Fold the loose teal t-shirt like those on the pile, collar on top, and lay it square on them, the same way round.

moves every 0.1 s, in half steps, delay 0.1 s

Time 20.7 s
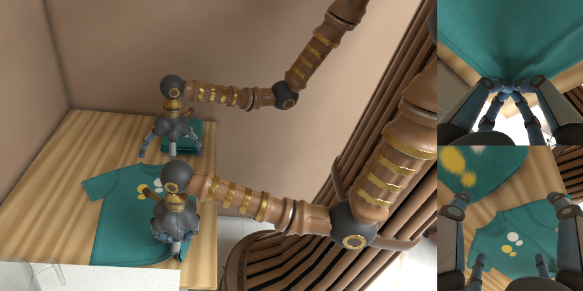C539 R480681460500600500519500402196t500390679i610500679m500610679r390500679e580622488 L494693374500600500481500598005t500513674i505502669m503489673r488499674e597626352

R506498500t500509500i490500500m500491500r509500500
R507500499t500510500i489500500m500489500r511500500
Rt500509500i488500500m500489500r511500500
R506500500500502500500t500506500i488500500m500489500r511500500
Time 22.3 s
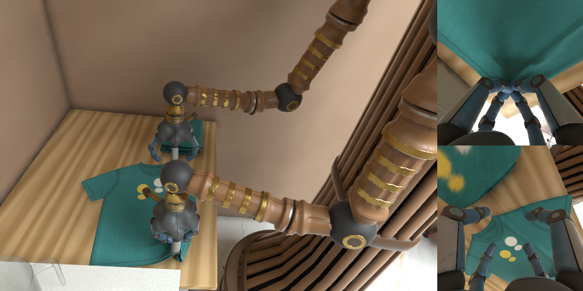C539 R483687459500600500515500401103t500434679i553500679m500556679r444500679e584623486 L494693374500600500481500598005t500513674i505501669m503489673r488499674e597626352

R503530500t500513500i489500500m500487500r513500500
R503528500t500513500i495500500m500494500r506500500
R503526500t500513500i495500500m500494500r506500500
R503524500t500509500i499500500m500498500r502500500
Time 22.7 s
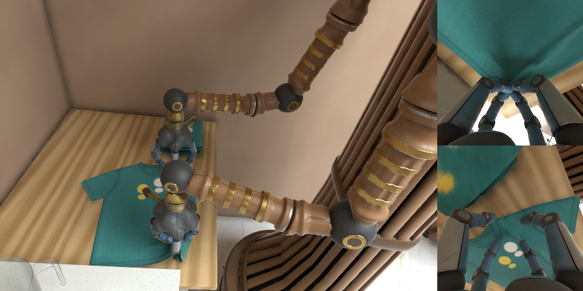C539 R483694459500600500515500401074t500450679i542500679m500544679r456500679e584623485 L494693374500600500481500598005t500513674i505501669m503489673r488499674e597626352

R504516502t500507498i487500496m500486496r514500496
R503506500t500503500i499500500m500498500r502500500
Rt500505498i495500498m500494498r506500498
Rt500513496i487500495m500486494r514500494
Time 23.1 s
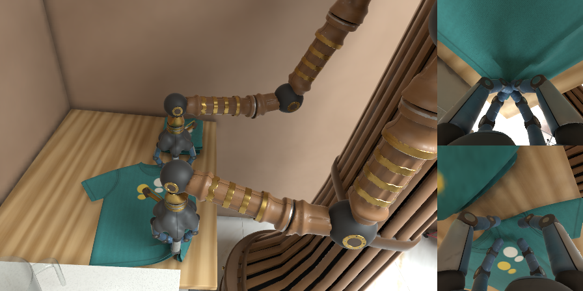C539 R483697459500600500515500401058t500459679i536500678m500536678r464500678e584623485 L494693374500600500481500598005t500513674i505501669m503489673r488499674e597626352

Rt500501500i504500501m500503501r497500501
Rt500497502
Rr489500504
hold
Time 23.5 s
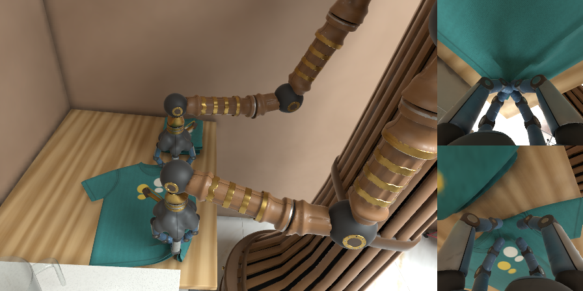C539 R483697459500600500515500401056t500461678i537500678m500537678r463500678e584623485 L494693374500600500481500598005t500513674i505501669m503489673r488499674e597626352

hold
hold
R503502500t500497500i503500500m500503500r497500500 L502500506
R501506502t500496500i504500500m500505500r495500500 L502500514
R501508502498500501500r496500500 L502502517
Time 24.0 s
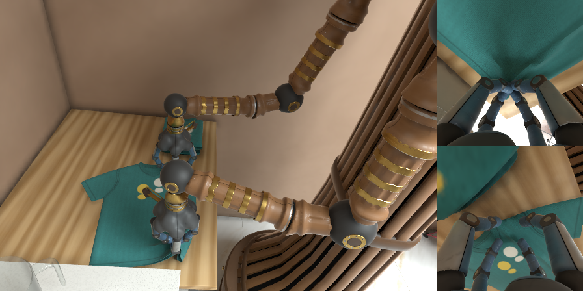C539 R483698459500600500515500401062t500459679i541500679m500540679r459500679e584623485 L494694375500600500481500598005t500513674i505501669m503489673r488499674e596626352

R501508502 L503502519499502498500
R503510500 L502502517
R503508500 L500502516
hold
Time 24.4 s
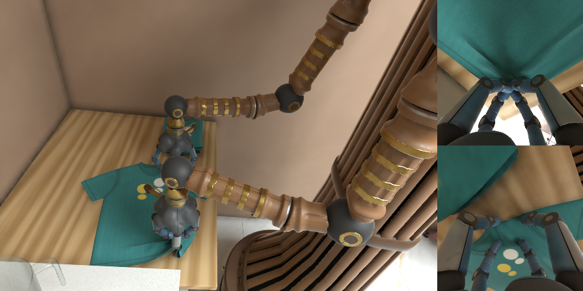C539 R483700459500600500515500401068t500457679i544500679m500544679r456500679e585623485 L494694379501600500482500598005t500513674i505501669m503489673r488499674e595626354

hold
hold
L503498500
hold
R501502502
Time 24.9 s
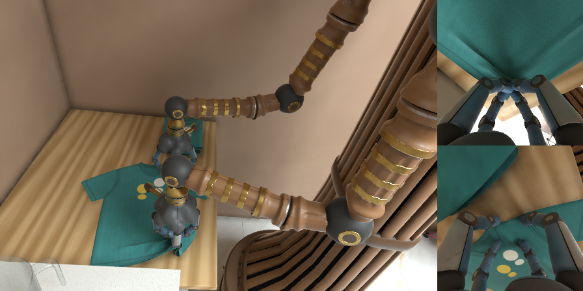C539 R483700459500600500515500401068t500457679i544500679m500544679r456500679e585623485 L494695379500600500482500598005t500513674i505501669m503489673r488499674e595626354

R501504502
R502504499
R503504500
Ri500499500
Rt500503500i498500500m500497500r502500500
Rt500502499m500497499r503500499
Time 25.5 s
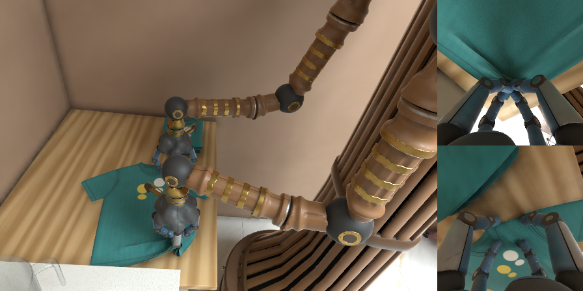C539 R483701459499600499515499401068t500457679i543500678m500544679r457500679e585623485 L494695379500600500482500598005t500513674i505501669m503489673r488499674e595626354

Rt500506498i492500498m500491497r509500497
Rt500500501i501500500m500500501r499500500
Rt500503499i495500499m500495499r504500499
Rt500499501i501500502m500502502r498500502
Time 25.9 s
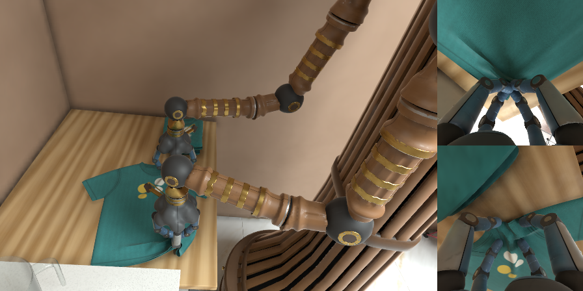C539 R483701459500600499515499401059t500460678i539500677m500539678r461500677e585623485 L494695379500600500482500598005t500513674i505501669m503489673r488499674e595626354

R503504500t500503499i497500500m500497499r503500500
Rt500499501i502500501m500502501r498500501
Rt500501501i500500501m500500501r500500501
Rt500501500i499500500m500499500r501500500
Rt500506497i491500497m500492497r508500497
R503504500t500511495i484500494m500485494r515500494
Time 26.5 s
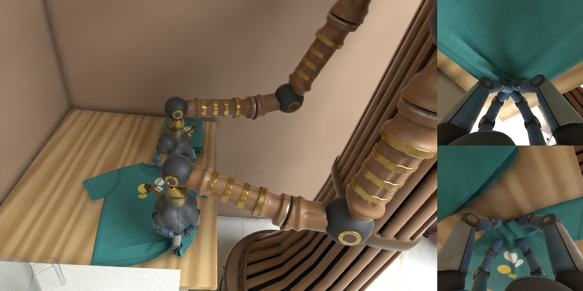C539 R483701459500600499515499401053t500463678i536500677m500536677r464500677e585623485 L494695379500600500482500598005t500513674i505501669m503489673r488499674e595626354

Rt500511496i485500494m500485494r516500494
R503502500r510500497
Ri495500499m500494499r506500499
R503500500t500503500i496500500m500496500r504500500
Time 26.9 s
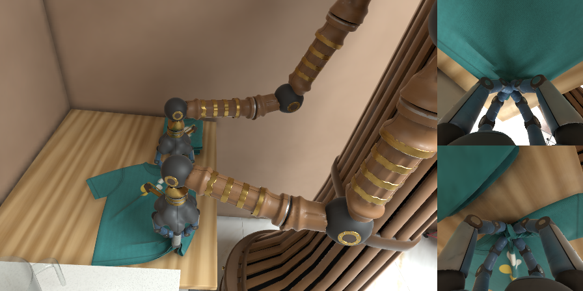C539 R483702459500600500515500401028t500474674i522500672m500522672r478500672e585623485 L494695379500600500482500598005t500513674i505501669m503489673r488499674e595626354

R501502502t500503500m500496500
Rt500503500i497500500r503500500
R502502499t500500501i500500501m500500501r500500501
Rt500498503i504500503m500504503r497500503
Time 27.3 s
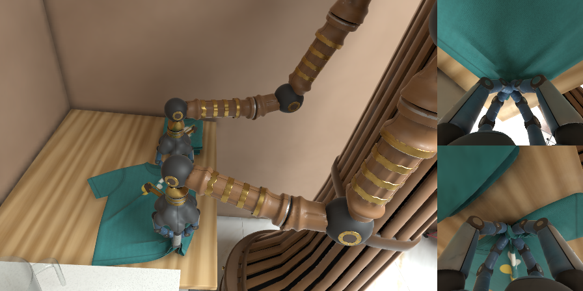C539 R483702459500600500515500401022t500477674i519500672m500519673r480500673e584623485 L494694379500600500482500598005t500513674i505501669m503489673r488499674e595626354

R503502500t500496503i506500503m500505503r495500503
Rt500496503i506500503m500506503r494500503
Ri505500503m500505503
Rt500496502m500505503r495500503
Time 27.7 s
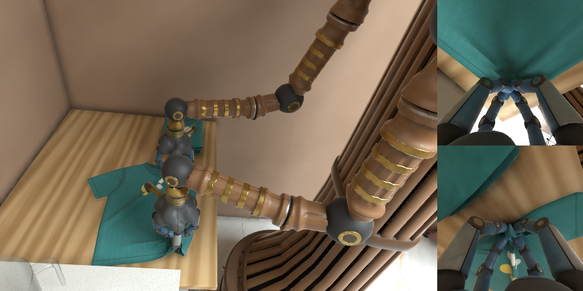C539 R483702459499600500515500401028t500476676i523500675m500523675r477500675e585623485 L494695379500600500482500598005t500513674i505501669m503489673r488499674e595626354

Rt500497503i506500504m500505504r495500504
R503504500t500497502i504500502m500504502r496500502
Rt500503499i497500499m500496499r503500499
R503506500t500508496i489500495m500489495r511500495
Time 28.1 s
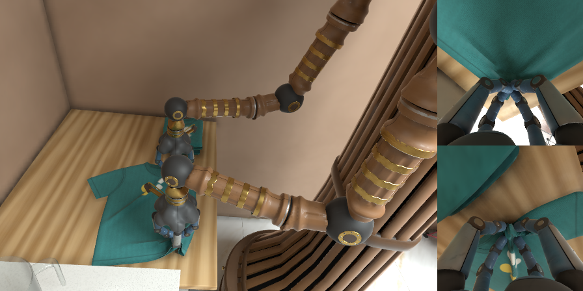C539 R483701459499600500515500401030t500475677i524500676m500524676r476500676e584623485 L494695379500600500482500598005t500513674i505501669m503489673r488499674e595626354

R503504500t500509496i488500494m500488494r512500494
Ri491500496r509500496
R503500500t500503499m500495498
R503500500
R503502500t500502499i495500498r505500498
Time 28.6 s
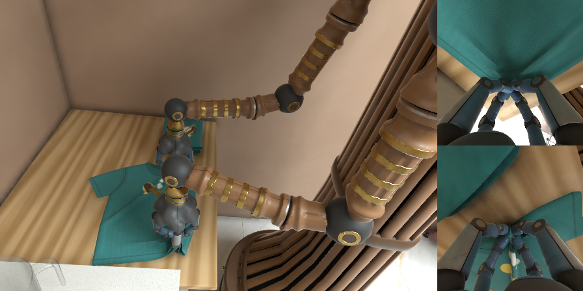C539 R483702459500600500515500401013t500483674i515500672m500515673r484500673e585623485 L494694379500600500482500598005t500513674i505501669m503489673r488499674e595626354

Rt500503499m500495498
hold
Ri495500498
Rt500503499m500495498r506500498
hold
Ri494500498m500494498r506500497
Rt500504499r506500497
Rm500494497r507500497
R503502500i493500497m500493497
Rt500505498r508500496
R503502500i492500496
Rm500492496
hold
Rr509501496
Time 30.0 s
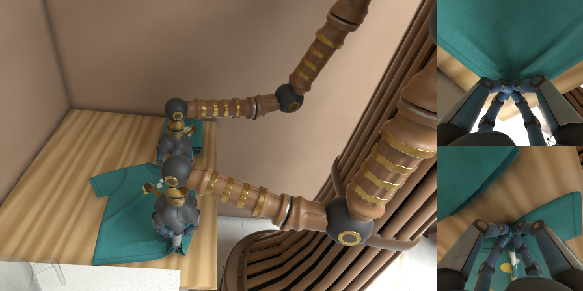C539 R483702459499600500515500401011t500484675i515500674m500515674r485500675e585623485 L494695379500600500482500598005t500513674i505501669m503489673r488499674e595626354

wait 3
Rt500506497
hold
Ri491500496
hold
hold
Rm500491495
R503502500
R500496500 L500496500
R499488498 L498492501
R496482498 L497488500
R495478497 L497488500501498502500
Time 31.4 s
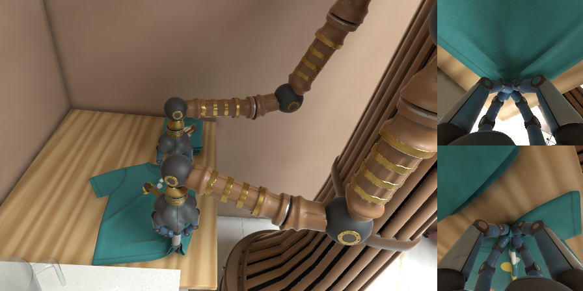C539 R483700459500600500515500401011t500484675i515500675m500515674r485500675e584623485 L494694379500600500482500598005t500513674i505501669m503489673r488499674e595626354

R492476497 L497486500
R492474497 L494484500
R490472498502500499500 L492482499
R486470496 L490482501
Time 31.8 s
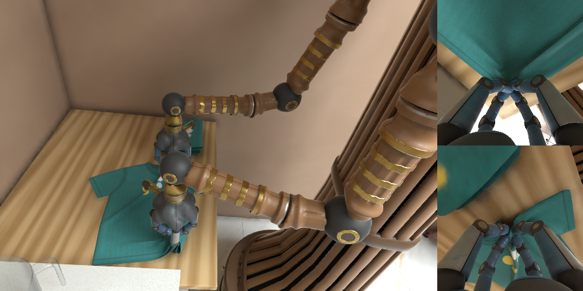C539 R481695458500600500515500401011t500484675i515500675m500515674r485500675e581622486 L492691379500600500481499598005t500513674i505501669m503489673r488499674e594626356

R483466496 L489480499
R483466496 L486476499
R480464496 L483472499
R476462494 L480470496
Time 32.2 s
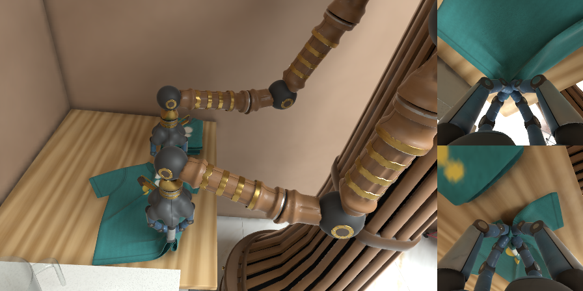C539 R477688457500600500515500401011t500484675i515500675m500515674r485500675e576620488 L489686379500600501481499598005t500513674i505501669m503489673r488499674e591626360

R473460494 L478470496
R472460493 L475468496
R469460492 L472466495
R468460494 L469464492
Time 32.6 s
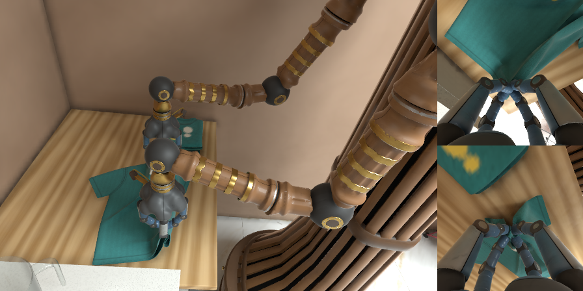C539 R470680456500600500515500401011t500484675i515500675m500515674r485500675e568617489 L484679378500600501481499598005t500513674i505501669m503489673r488499674e585625366

R466458492 L468462494
R465458493 L466460492
R465458493 L465460491e454486548
R462458493 L462460490
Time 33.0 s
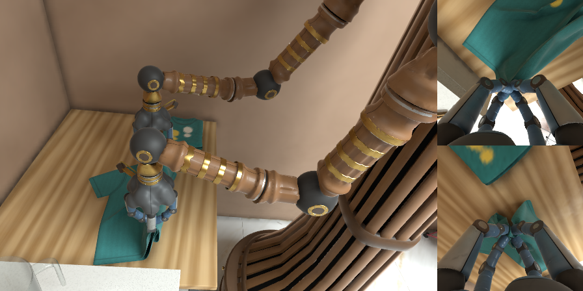C539 R462671454500600501515500401011t500484675i515500675m500515674r485500675e559612490 L476671376500600501481499598005t500513674i505501669m503489673r488499674e577623374

R462460493 L465460493
R464462492 L464460492
R465462493498500501500 L464460492
R465464493 L465462491
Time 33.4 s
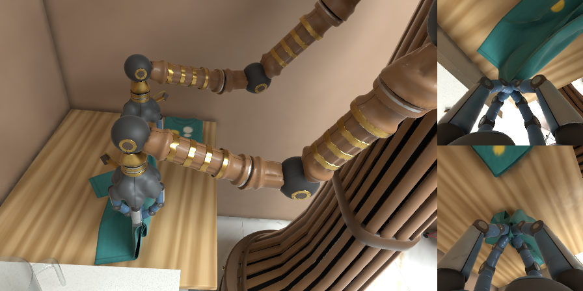C539 R454663453500600500515500401011t500484675i515500675m500515674r485500675e549607490 L467663374500600501481499598005t500513674i505501669m503489673r488499674e567619382

R468466494 L468466491
R471468494 L471468494498500501500
R473472494 L473470494
R478478496 L480476496
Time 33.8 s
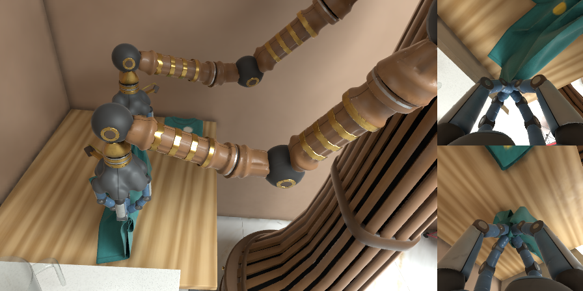C539 R446656451500600500515500401011t500484675i515500675m500515674r485500675e542601490 L460656373500600500481500598005t500513674i505501669m503489673r488499674e558615386

R490488498 L492486497
R500494500
hold
Rr509500495
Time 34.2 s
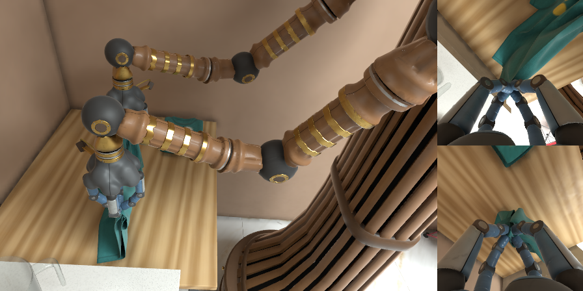C539 R444654451500600500515500401011t500484675i515500675m500515674r485500675e540600489 L458653372500600500481500598005t500513674i505501669m503489673r488499674e557614386

hold
hold
hold
hold
hold
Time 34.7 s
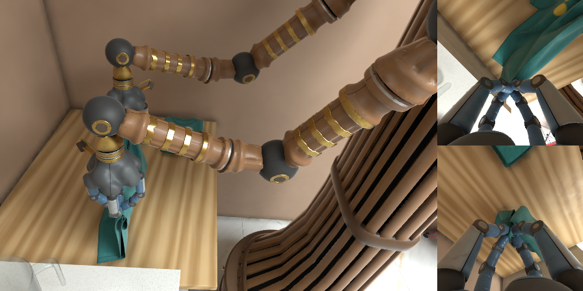C539 R444654451500600500515500401011t500484675i515500675m500515674r486499675e540600489 L458653372500600500481500598005t500513674i505501669m503489673r488499674e557614386

hold
hold
hold
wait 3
R510504502500500503500 L511504501500500503500
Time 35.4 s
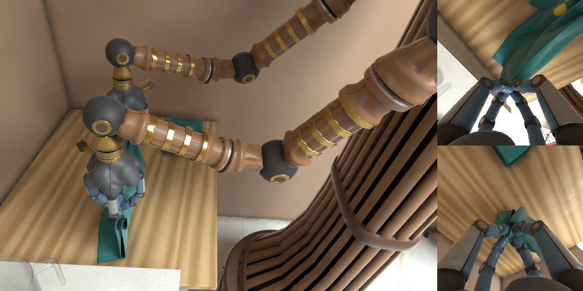C539 R444654451500600500515500401011t500484675i515500675m500515674r486499675e540600489 L458653372500600500481500598005t500513674i505501669m503489673r488499674e557614386

R518508503500500506500 L518510503500500506500
R525512504498500507500 L525514504498500507500
R528512505499500508500 L528514505497500508500
R530516503499500508500 L530518503498502510500
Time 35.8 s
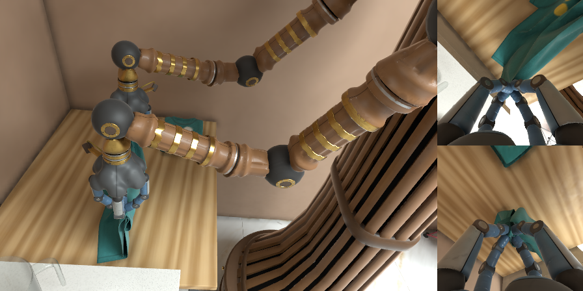C539 R447656452496600499515500401011t500484675i515500675m500514674r486499675e548606490 L461656373496600499481500598005t500513674i505501669m503489673r488499674e565618383

R529520506498500510500 L531522505499502508500
R532522506498500510500 L532524506499500511500
R535524507499500511500 L534524505499500511500
R535524507499500511500 L535524504499500511500
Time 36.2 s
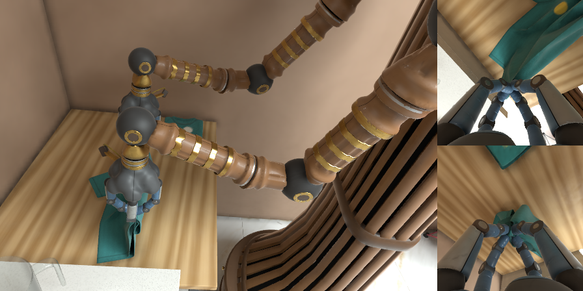C539 R454661453488599498515500401011t500484675i515500675m500514674r486499675e559613491 L467661374488599497481500598005t500513674i505501669m503489673r488499674e577623374

R537526505498500510500 L537526505499500511500
R537526505498500510500 L538528507498500510500
R536528508499500511500 L537530505498500510500
R536528508498500513500 L537530505499500511500
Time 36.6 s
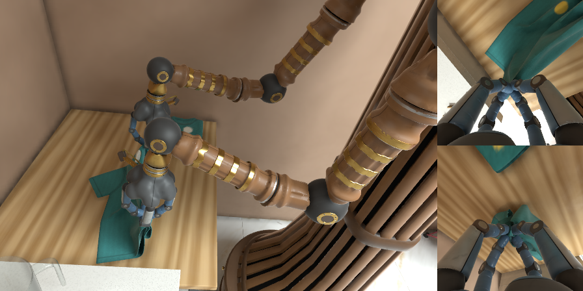C539 R461667454480598496515499401011t500484675i515500675m500514674r486499675e574619489 L475667375480598496481501598005t500513674i505501669m503488673r488499674e590626361

R537528505498500513500 L538528507499500511500
R535528507499500511500 L537528505499502511500
R535528507499500511500 L537528505499502511500
R535528507499502511500 L534528505499500511500
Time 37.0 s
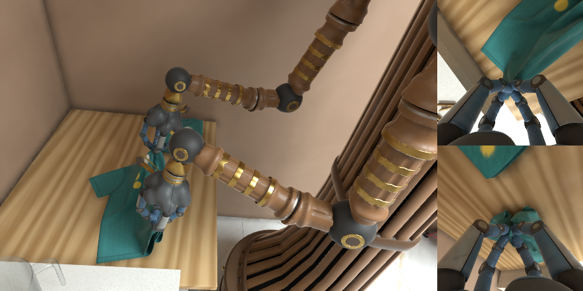C539 R468673456472596495516499401011t500484675i515500675m500514674r485499675e589624483 L482673376472596494482500598005t500513674i505501669m503488673r488499674e600626346

R534528508498502510500 L532526506499500511500
R531526508498500510500 L531526505498500510500e527490449
R529526506498500510500 L530526503498500510500
R527524503498500510500 L527524506499500508500
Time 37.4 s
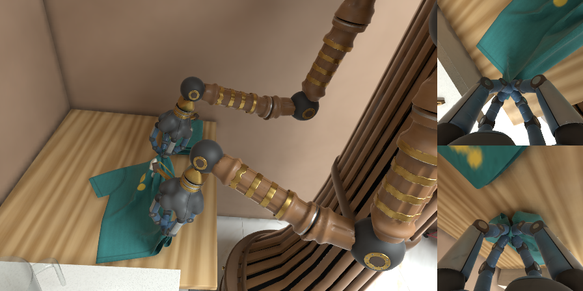C539 R474679457465593493515499401011t500484675i515500674m500514674r485499675e603626477 L488679377464593493481501598005t500513674i505501669m503488673r488499674e607624335

R525520504499500508500 L524520503499500508500
R521518506501500507500 L521518503500502506500
R518516505501502507500 L520514504500502506500
R511508504 L513508502
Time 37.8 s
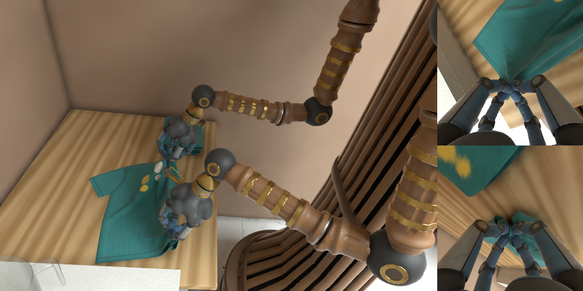C539 R479684458460591493516499401011t500484675i514500674m500514674r485499675e612626472 L493684378459591492482500598005t500513674i505501669m503488673r488499674e611622329

R506502500498500501500
hold
R501500502500500500500
hold
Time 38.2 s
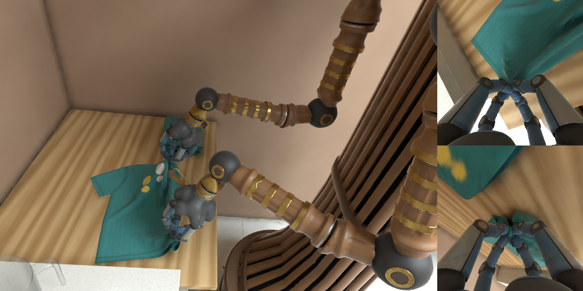C539 R480685458459591492515499401011t500484675i514500674m500514674r485499675e613626471 L494685378458591492482500598005t500513674i505501669m503488673r488499674e612622329

hold
hold
hold
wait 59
Re498500510
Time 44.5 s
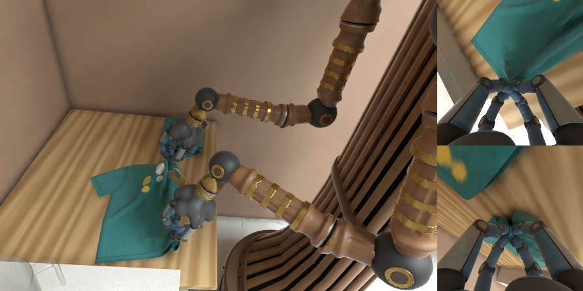C539 R480685458459591493515499401011t500484675i514500674m500514674r485499675e613626471 L494685378458591492482500598005t500513674i505501669m503488673r488499674e612622329

R504500502 L503500500
R508500501 L507502502
R514502507 L513504502
R518506505 L515504502500498500500
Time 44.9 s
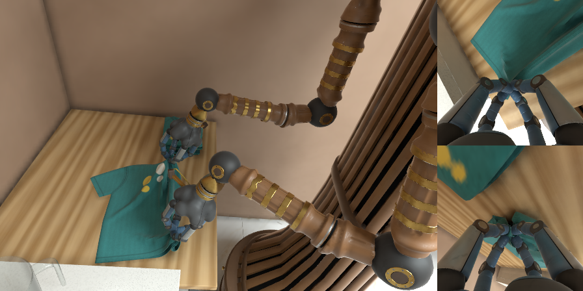C539 R480685458459591493515499401011t500484675i514500674m500514674r485499675e614626471 L494685378458591492482500598005t500513674i505501669m503488673r488499674e612621328

R521508506 L518506503
R524508506 L521508506
R525508507 L522510504
R527510506 L522510504
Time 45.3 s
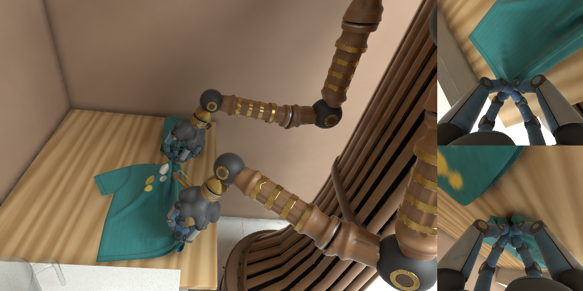C539 R485687459459591492515499401011t500484675i514500674m500514674r485499675e619626469 L498687379458591492481500598005t500513674i505501669m503488673r488499674e614621326

R525510507 L525510504e504496486
R527510506 L525510504e502494485
R529512506 L527512506e505494488
R529512506 L527512506e508494491
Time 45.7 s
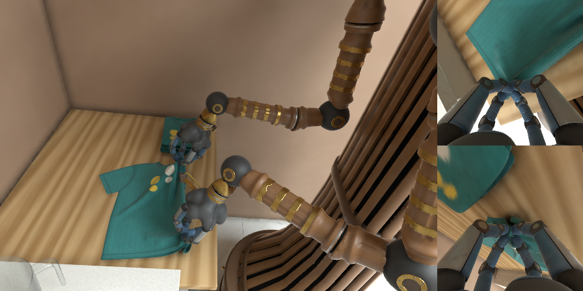C539 R490689461459591492515499401011t500484675i514500674m500514674r485499675e625625466 L503690380458591492481500598005t500513674i505501669m503488673r488499674e616619323

R529512506 L527512506e508496491
R529512506 L525512504e508496491
R528512505e524496503 L524512506e506496492
R525512504e521498511 L522510504e505496493
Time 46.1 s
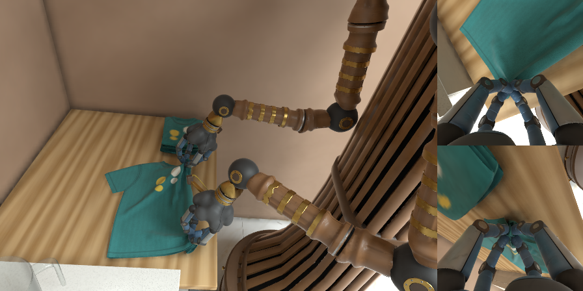C539 R496692462459591493515499401011t500484675i514500674m500514674r485499675e630624465 L508693381458591492481500598005t500513674i505501669m503488673r488499674e618618321

R522512504e519498510 L522510504e505496493
R519510507e517498507 L520510504
R518508505e515498505 L517508504
R517508504 L514508504
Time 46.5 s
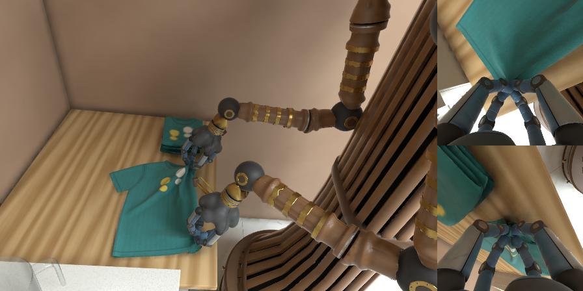C539 R501695463458591493515499401011t500484676i514500674m500514674r485499675e634624466 L513695382458591492481500598005t500513674i505501669m503488673r488499674e619617319

R513508502 L510506502
R507504502 L506502500
hold
hold
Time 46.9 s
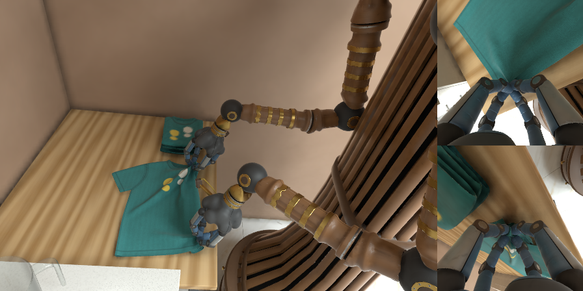C539 R503696463459591493515499401011t500484675i514500674m500514674r485499675e636623466 L514696382458591492481500598005t500513674i505501669m503488673r488499674e620617319

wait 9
Rt500506497
R503498500t500504498i494500497m500494497r506501497 Lt500486491i487499491m497520486r521501485
Rt500498501i502500501m500502501r498501501 Lt500497498i502499501m497505497r506501496
R501496502t500488503i514500504m500513504r487501504 L501496502t500513504i521498508m497486505r486501504
R501494502t500492503i509500504m500509504r491501504 L503494500t500511504i519498509m496488506r488500505
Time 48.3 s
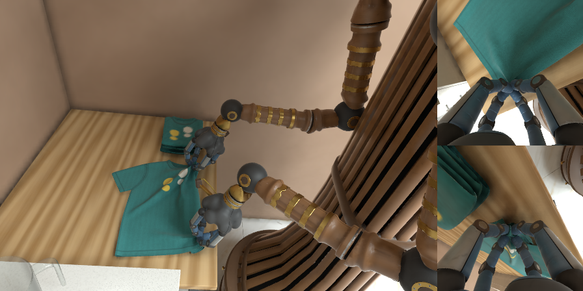C539 R503696463459591493515499401014t500482676i516500675m500516675r484500676e636623466 L514696382459591492481500598007t500514675i506502670m503487673r489500673e620617319

R503490500499498498500t500490502i512500503m500513503r488500503 L504490502499500498500t500513503i523499508m498484505r481500506
R504486499t500497501i504500502m500504502r496500501 L507486502499500496500t500504502i509500504m499493503r492500503
R506478500500500494500t500493500i508500500m500508500r492500500 L508478503500500494500t500507501i509500501m500492501r491500501
R508472501502500490500t500499500i502500500m500501500r498500500 L507470502502500493500t500502500i502500500m500498500r498500500
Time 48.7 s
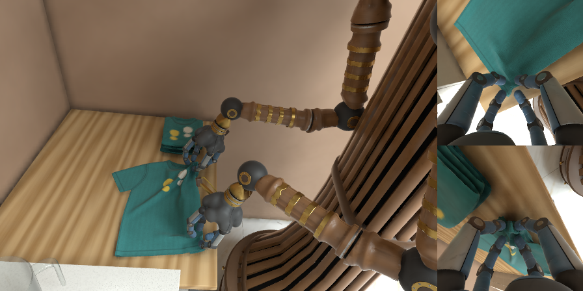C539 R503694463460591492516498401037t500472679i528500679m500528679r472500679e635623466 L515694382461592492481501598035t500528679i528500679m500472679r472500679e620617319

R507464502502500487500t500494500i506500500m500506500r494500500 L505464503502500487500t500507500i506500500m500493500r494500500
R504460502502500485500t500499500i502500500m500502500r498500500 L503458503502500485500t500501500i501500500m500499500r499500500e485508513
R498458501503500482500t500493500i507500500m500507500r493500500 L498458501503500482500t500506500i506500500m500494500r494500500e479510518
R494460500504500480500t500499500i501500500m500502500r498500500 L496460501504500480500t500501500i502500500m500498500r498500500
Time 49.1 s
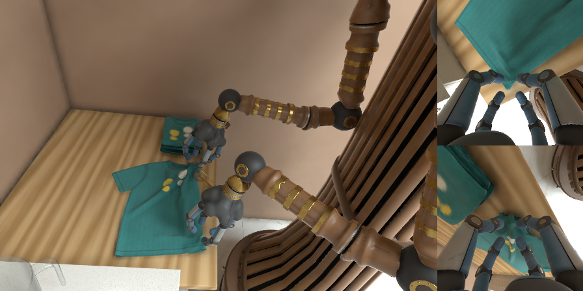C539 R504686463469595494516499401046t500467679i533500679m500532679r467500679e629625468 L516686382469595494481500598045t500533679i532500679m500468679r468500679e617619321

R490464498504498480500t500494500i506500500m500506500r494500500 L492464499503500482500t500506500i507500500m500493500r493500500
R492470499503498482500t500495500i506500500m500506500r494500500 L492470499503500482500t500506500i506500500m500494500r494500500
R494482500502500487500r495500500 L496482501502500487500
Ri503500500 Li503500500m500497500
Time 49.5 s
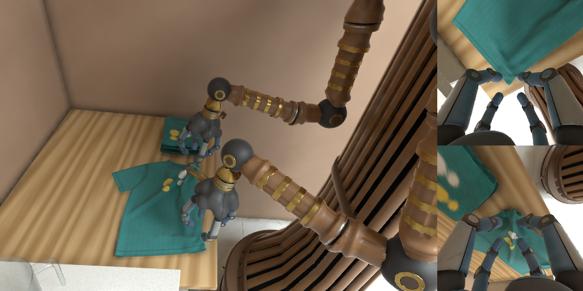C539 R503679463481598496516499401059t500461679i539500679m500539679r461500679e618626472 L514679382482598497482500598058t500539679i539500679m500461679r461500679e613621328

R503498500
hold
R501498502 L500498500
R489500502500506497500 L485500495499504498500
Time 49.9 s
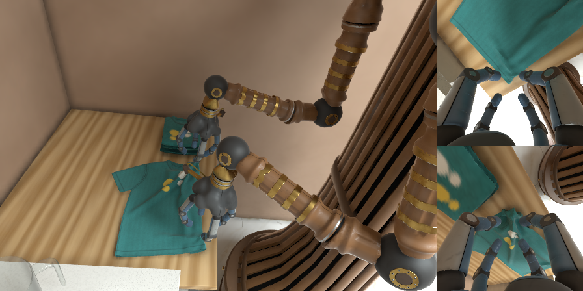C539 R503679463483598497516499401062t500460679i541500679m500541679r460500679e618626472 L515679382483598497481500598062t500541679i541500679m500459679r460500679e613621328

R473500502500514497500 L465500491496512495500
R461498505502520499500 L451500487495518494500
R456498504503524497500t500499500i501500500r499500500 L443498484496520493500i501500500m500499500r499500500
R453500504503528497500 L439498482495522494500
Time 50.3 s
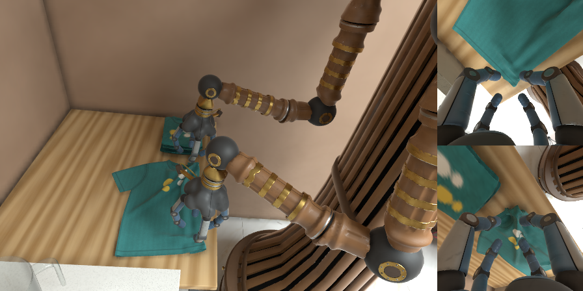C539 R496679463484599500504500400062t500460679i541500679m500541679r460500679e608626475 L506679380486599496492503600062t500541679i541500679m500459679r460500679e606624337

R451500505503530497500t500499500m500501500 L437500483493524492500t500501500i501500500
R453500507505532496500r499500500 L436500482492526491500r499500500
R451500505505532496500t500499500i501500500r499500500 L438500480492528491500t500501500i501500500m500499500r499500500
R451500505503534497500m500501500 L440502481492530491500t500501500r499500500
